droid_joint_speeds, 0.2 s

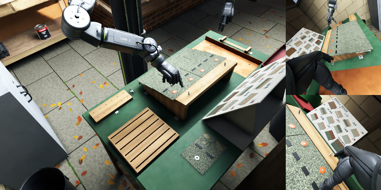R joints 62 58 -103 111 3 -42 82, 495 -202 986, 20 0 -98, 94 29 19, 57, tips 14 -9 104, 13 86 105, 5 36 62, -8 34 56, -18 33 49. L joints 24 81 -55 112 98 -35 -46, 388 303 1020, 0 0 -100, -51 86 0, 81, tips 12 10 103, 20 -89 104, 5 -89 105, -9 -34 55, -18 -33 50. Torso joints 925. Base. Camera 899 -661 1625, -53 37 -76, 64 76 -8

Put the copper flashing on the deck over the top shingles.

[0.00, 0.00, 0.00, 0.00, 0.00, 0.00, 0.00, 0.27, 0.000, 0.000, 0.000, 0.000, 0.000, 0.000, 0.000, 0.000, 0.000, 0.000, 0.000, 0.000, 0.000, 0.000, 0.000, 0.00, 0.00, 0.00, 0.00, 0.00, 0.00, 0.00, 0.00, 0.000, 0.000, 0.000, 0.000, 0.000, 0.000, 0.000, 0.000, 0.000, 0.000, 0.000, 0.000, 0.000, 0.000, 0.000, 0.000, 0.000, 0.000, 0.00]
